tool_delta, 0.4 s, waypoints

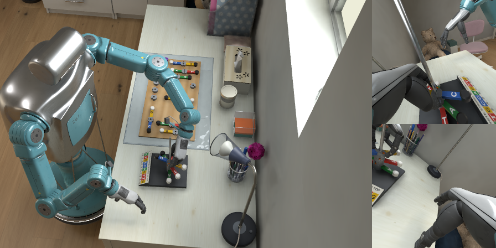R -171 1511 652, 0 100 0, 94 0 -34, 96, tips 15 -12 123, 21 106 124, 4 106 125. L -15 1533 865, -42 91 -7, -15 0 99, 14, tips 14 -26 124, 15 -66 125, 7 -45 63. Base. Camera 1630, 3 82 57, 100 -3 0

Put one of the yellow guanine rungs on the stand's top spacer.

R500500500 L500500500500500500505t501504500i500496500m500500500 B500500500
